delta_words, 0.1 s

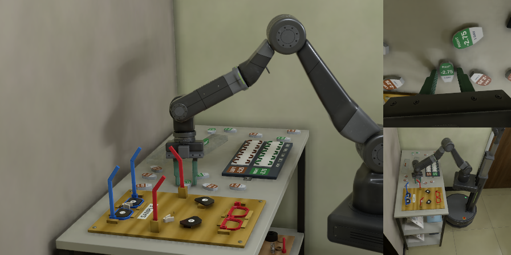R -47 703 1798, -1 99 -14, 100 0 -9, 40. Base. Camera 720, -1 29 96, 100 4 0

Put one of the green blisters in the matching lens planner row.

R right 0 tipaway 0 close 17 B500500500
